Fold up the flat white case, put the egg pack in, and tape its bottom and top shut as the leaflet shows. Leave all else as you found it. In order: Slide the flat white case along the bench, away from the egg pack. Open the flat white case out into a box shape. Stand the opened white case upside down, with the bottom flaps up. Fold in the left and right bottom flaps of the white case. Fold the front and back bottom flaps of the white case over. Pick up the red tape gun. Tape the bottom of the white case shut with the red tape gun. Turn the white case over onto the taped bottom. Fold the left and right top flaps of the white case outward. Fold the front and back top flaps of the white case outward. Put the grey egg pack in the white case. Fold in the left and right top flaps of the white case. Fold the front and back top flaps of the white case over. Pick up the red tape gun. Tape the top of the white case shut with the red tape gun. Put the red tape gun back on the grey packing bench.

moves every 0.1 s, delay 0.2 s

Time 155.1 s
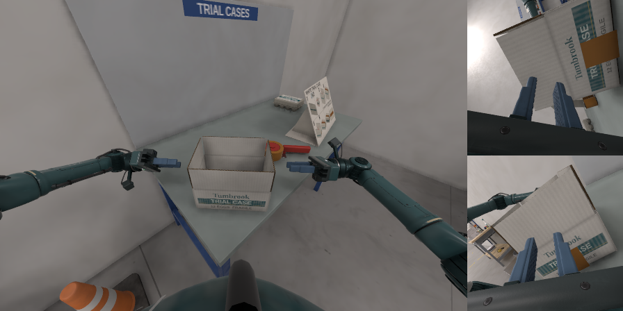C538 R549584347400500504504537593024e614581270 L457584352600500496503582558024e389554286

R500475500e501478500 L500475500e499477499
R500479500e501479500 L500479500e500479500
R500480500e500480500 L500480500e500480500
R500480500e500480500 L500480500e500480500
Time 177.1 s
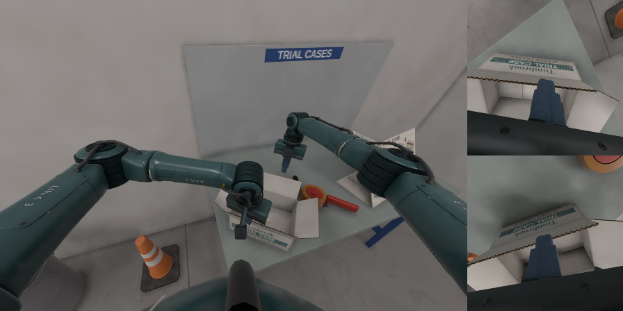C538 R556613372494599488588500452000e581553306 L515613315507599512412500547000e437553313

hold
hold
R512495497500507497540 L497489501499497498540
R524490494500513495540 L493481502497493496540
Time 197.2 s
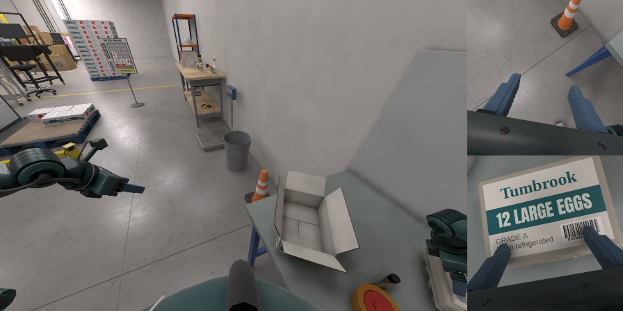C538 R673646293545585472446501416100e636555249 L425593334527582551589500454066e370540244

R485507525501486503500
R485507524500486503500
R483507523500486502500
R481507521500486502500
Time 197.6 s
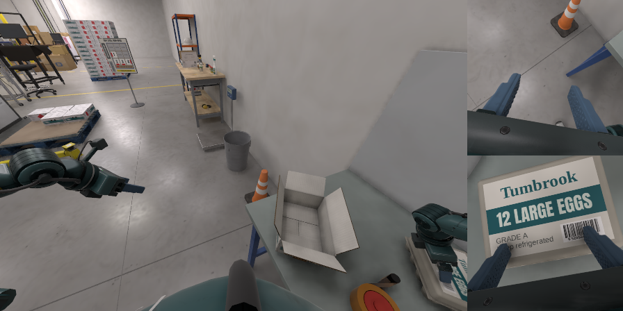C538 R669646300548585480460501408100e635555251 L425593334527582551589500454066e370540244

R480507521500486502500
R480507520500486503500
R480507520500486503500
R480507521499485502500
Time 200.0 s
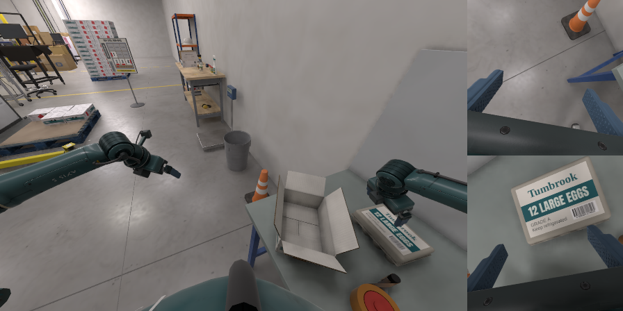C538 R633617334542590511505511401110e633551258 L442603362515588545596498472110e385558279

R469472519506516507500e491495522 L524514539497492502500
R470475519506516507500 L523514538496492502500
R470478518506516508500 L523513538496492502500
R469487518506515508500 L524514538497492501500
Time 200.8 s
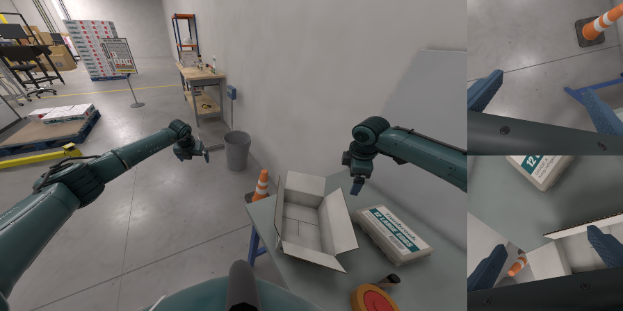C538 R606601350526596510455522413110e624551276 L460614392502593536600500494110e422562307

R468500518506516507500
R469501519506515507500
R469501519506515507500
R470500519506516507500e485502514
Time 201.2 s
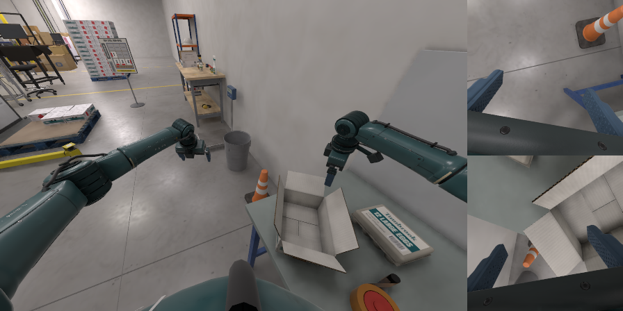C538 R593601358518597514434522429110e617554284 L460614393502593537600500494110e422562307

R469501519507516507500
R469503519507516508500
R470507518506515508500
R470512518506515507500
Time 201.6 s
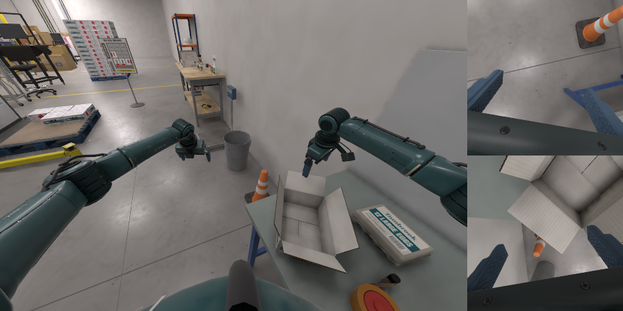C538 R579601366511598519416519449110e610556290 L460614393502593537600500494110e422562307

R469516519506516507500
R469517519506516507500
R469517519506516507500
R470515519506515508500
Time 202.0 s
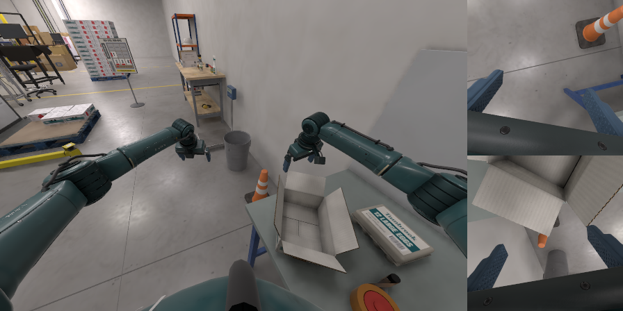C538 R566607374505597525405513472110e601560296 L460614393502593537600500494110e422562307

R470515519506515508500
R470513519507516507500
R472512517506515506500
R483507511504509504500
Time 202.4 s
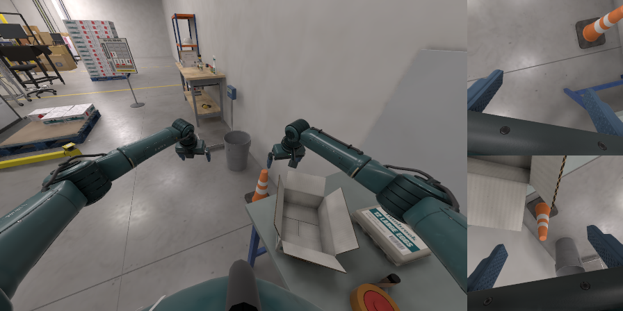C538 R553614383501594533400503496110e590565300 L460614393502593537600500494110e422562307

R494502504
hold
hold
hold
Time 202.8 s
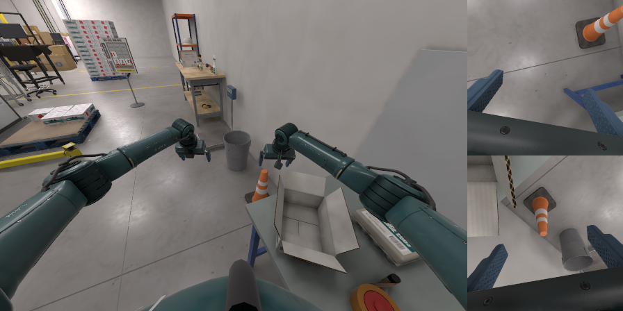C538 R548615386500593536400499504110e586566301 L460614393502593537600500494110e422562307

B501501496
B503503489
B505505480
B507507472
B509509464
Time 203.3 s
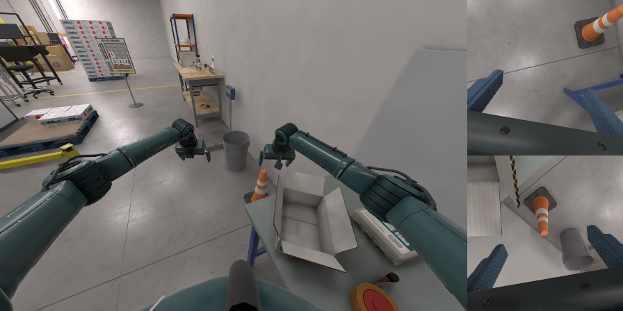C538 R548615386500593536400499504110e587566300 L460614393502593537600500494110e423562308

B511511457
B513512451
B515513445
L500500500 B516515438
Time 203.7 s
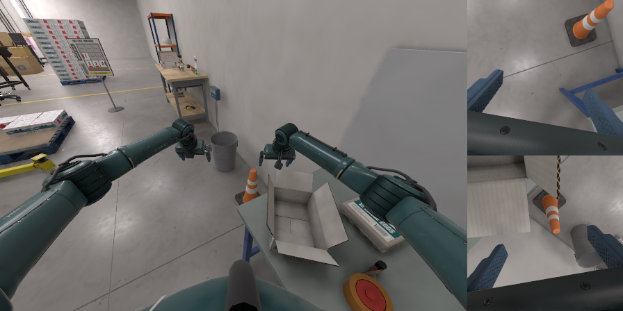C538 R548615386500593536400499504110e587566300 L460614393502593537600500494110e423562309

B517516433
B519517429
B520518424
B521519421
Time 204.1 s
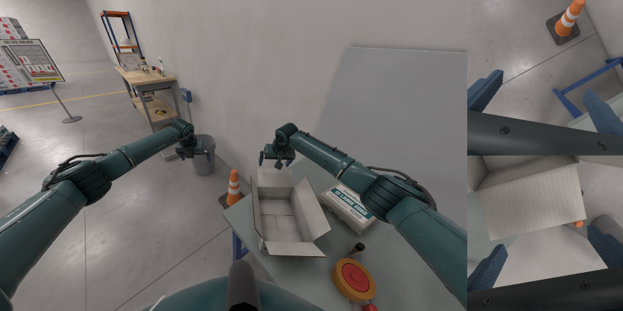C538 R548615386500593536400499504110e587566300 L460614393502593537600500494110e424562310

B522520418
B522520418
B522520416
B522519418
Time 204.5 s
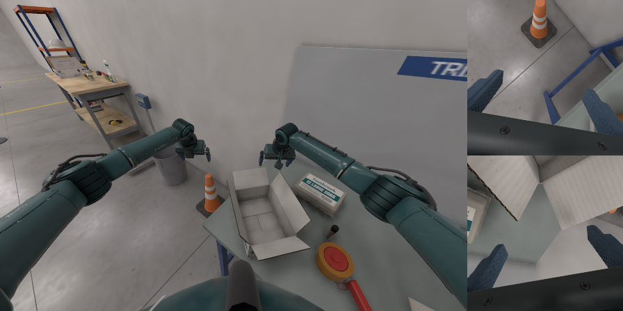C538 R548615386500593536400499504110e588566299 L460614393502593537600500494110e424562311

B522519419
B521519420
B520518423
B519517426
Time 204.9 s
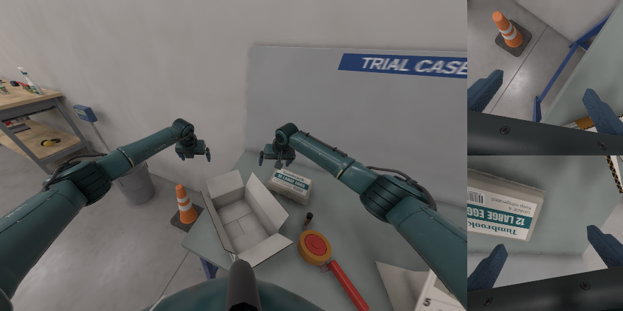C538 R548615386500593536400499504110e587566299 L460614393502593537600500494110e424562310

B519517430
B517516436
B516515440
B514513447
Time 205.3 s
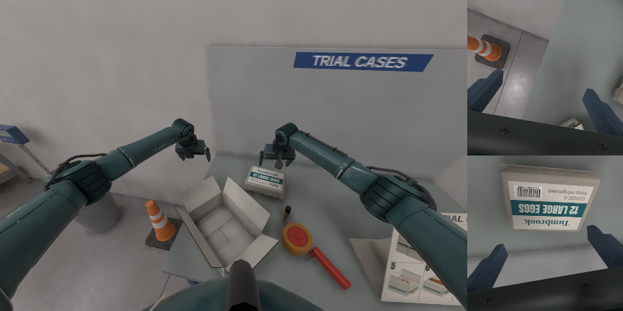C538 R548615386500593536400499504110e587566300 L460614393502593537600500494110e423561310

B512511453
B510509460
B508508467
B506507476
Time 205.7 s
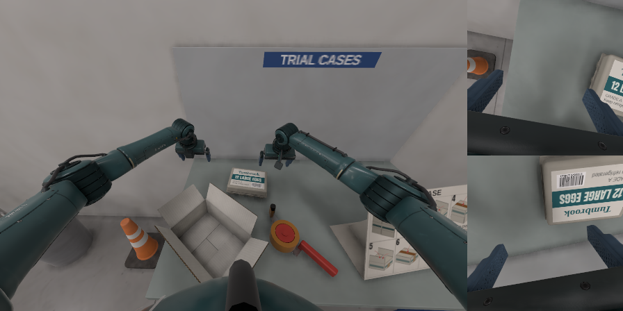C538 R548615386500593536400499504110e587566300 L460614392502593537600500494110e423561308

B504505484
B502502492
hold
hold
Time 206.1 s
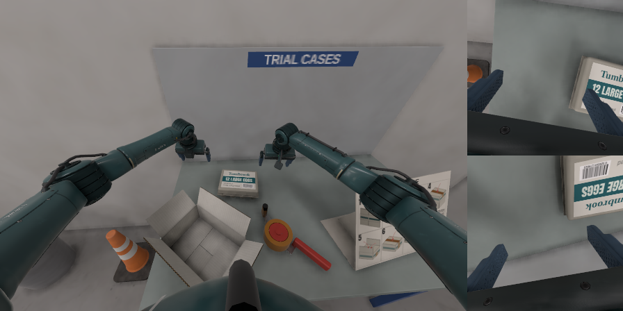C538 R548615386500593536400499504110e586566300 L460614392502593537600500494110e422561307

hold
hold
hold
hold
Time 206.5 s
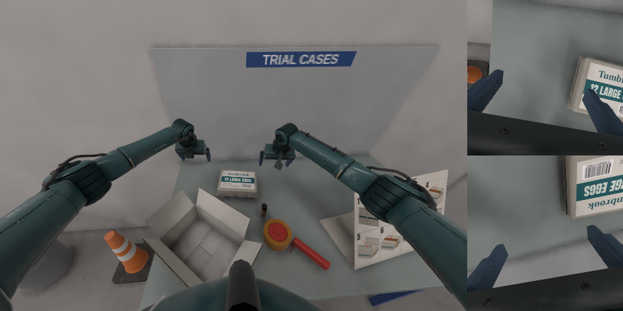C538 R548615386500593536400499504110e586566301 L460614393502593537600500494110e422562307

R500503500 L500503500
R500510500e500509500 L500510500e500509500
R500518500e500518500 L500518500e500518500
R500524500e500523500 L500524500e500523500
R500525500e500523500 L500525500e501523500
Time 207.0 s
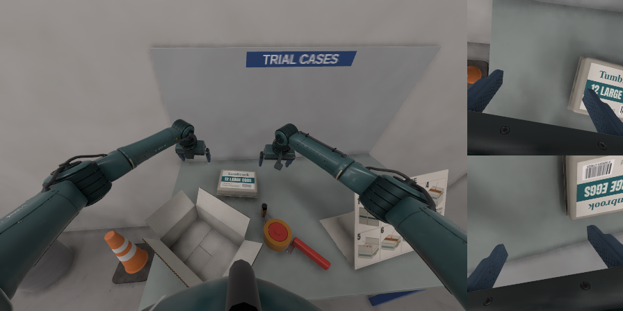C538 R548616386500593536400499504110e586568301 L460615393502593537600500494110e422563307

R500524500e500523500 L500524500e501522500
R500517500e500520500 L500517500e499520500
R500509500e501513500 L500508500e499513500
hold
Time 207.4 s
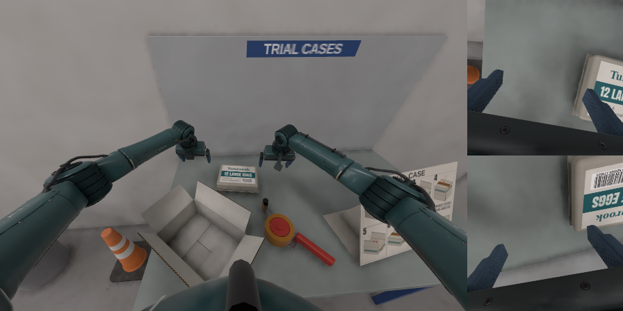C538 R548617386500593536400499504110e586568301 L460616393502593537600500494110e422563307

R500499500
hold
hold
R505516504500502499500 L508517502500501500500
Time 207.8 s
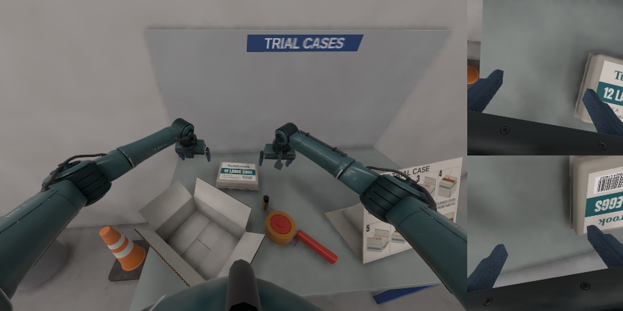C538 R548615386500593536400499504110e586566301 L460614393502593537600500494110e422562307

R510531507501503499500 L515533503
R509538507501503499500 L516541503500501500500
R505536504 L512537503501501500500
R499531501 L508533500
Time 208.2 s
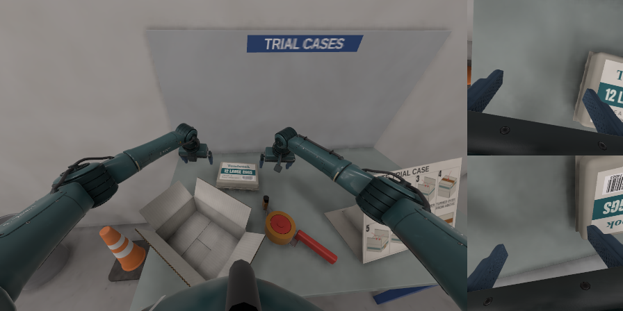C538 R551624388502593537400500507110e583570300 L464623393503593537600500493110e429566307

R498525500 L506527499
R497514500 L503516500
hold
hold
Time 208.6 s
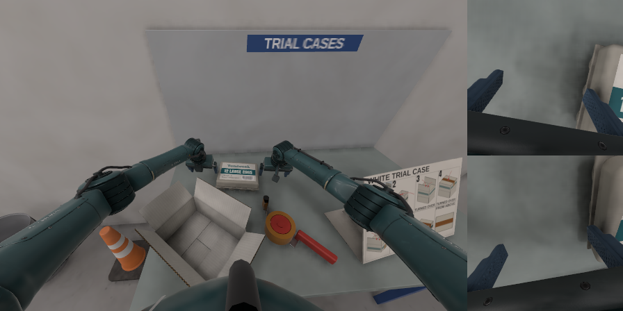C538 R551636388503593537400500508110e579574300 L468636394503593537600500493110e435570307

hold
R499500501 L502500499
R496500501 L504500499
R494500501 L506500499
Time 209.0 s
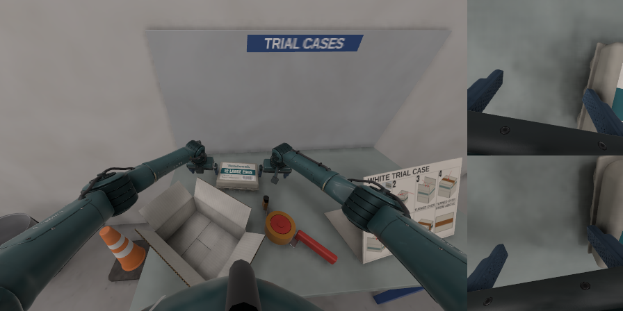C538 R551636389503593537400500508110e578574300 L468637394503593538600500493110e435570307

R493500501 L509500499
R492500501 L510501499
R491500501 L510501499
L510501499
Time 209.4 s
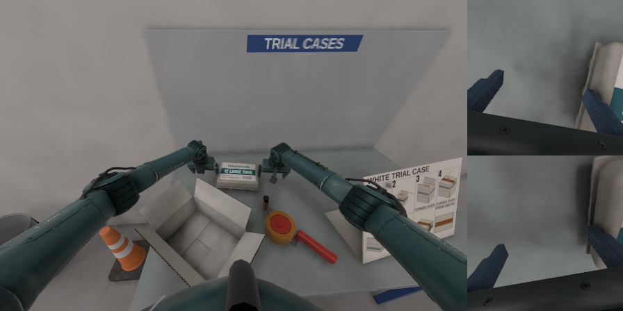C538 R549636389504593537400501508108e577573301 L469637394501593538600501494108e436570307

R491501501 L511501499
R490501501
R490501501 L512501500
R490501501
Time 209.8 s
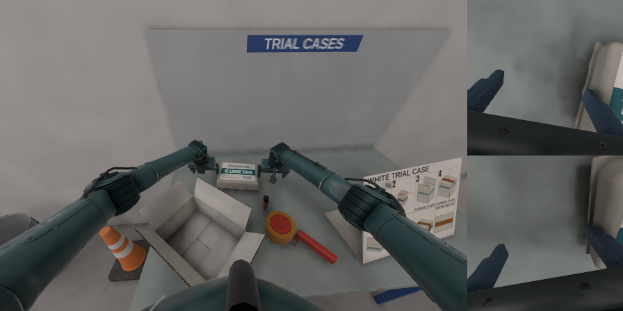C538 R549636389505593537400502508108e576573301 L469637394501593538600502494108e436570307

R489501501 L512501500
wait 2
R489499501 L512499499
R489497501 L512497500
R489491501 L513491500
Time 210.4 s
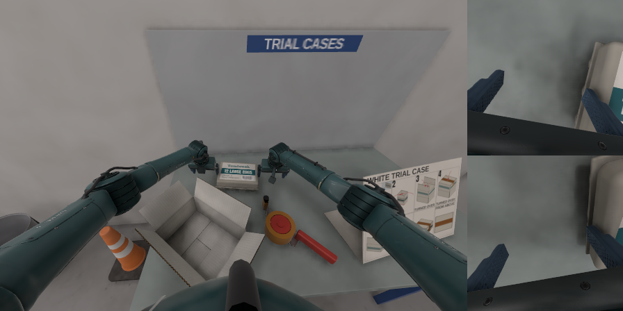C538 R549636389505593537400502508108e576573301 L469637394500593538600502494107e436570307

R489484501 L513484500
R488472502 L512472500
R487462501 L512462500
R488455501 L512455500
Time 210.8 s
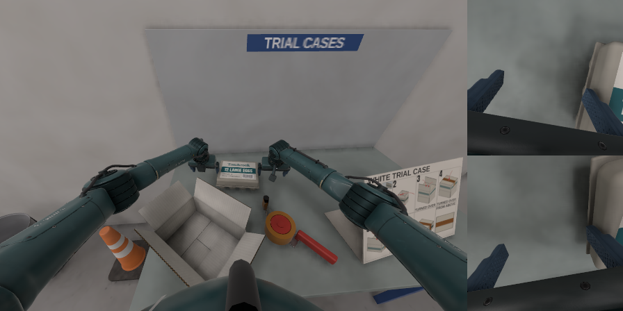C539 R549633389506593536400503509108e577572300 L469633393499593537600503494108e435569307

R488454501 L513454500
R488453501 L513453500
R488454501 L512454500
R488454501 L512454500
